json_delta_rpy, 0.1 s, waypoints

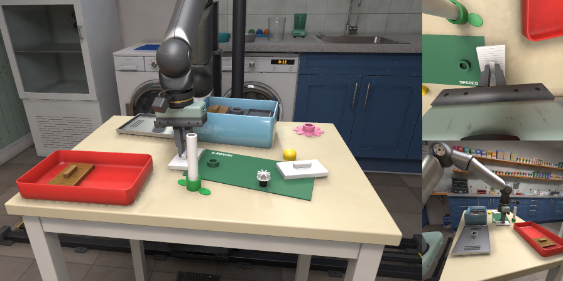R 577 66 27, 2 7 -100, -12 -99 -7, 11. Camera 1230 224 360, -90 -13 -41, -14 99 -1

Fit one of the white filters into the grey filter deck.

{"arm": {"position": {"x": -2.5, "y": 1.3, "z": 38.7}, "rotation": {"roll": -0.2, "pitch": 0.0, "yaw": 0.1}, "grip": 0.00}}
